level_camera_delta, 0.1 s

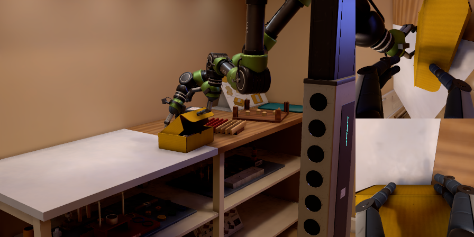R -36 497 2091, -22 96 16, 49 -3 87, 79, tips 0 -49 146, 12 48 146, -12 47 147. L 70 371 1990, -61 67 42, 55 74 -38, 60, tips 0 39 145, 12 -38 147, -12 -38 146. Base. Camera 563, 0 21 98, 100 1 0

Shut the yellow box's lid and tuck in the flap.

R502503499500500500499t500500500i500500500m500499500 L494521503500500500501t500501500i500500500m500500500 B500500500
